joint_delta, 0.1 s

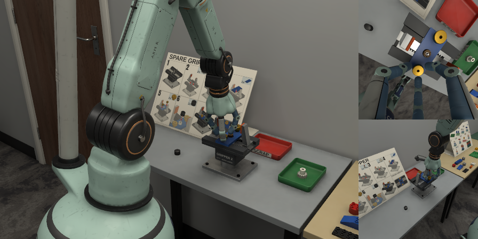R joints -18 15 128 -7 21 93, 382 125 931, 16 5 -99, 35 -94 1, 33, tips 0 -24 147, 21 12 147, -21 12 147. Torso joints 280. Base. Camera -366 -781 1562, 48 75 -44, 83 -55 -3

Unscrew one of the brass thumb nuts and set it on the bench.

R500500503497494795500t500501500i500500500m500500500 B500500500
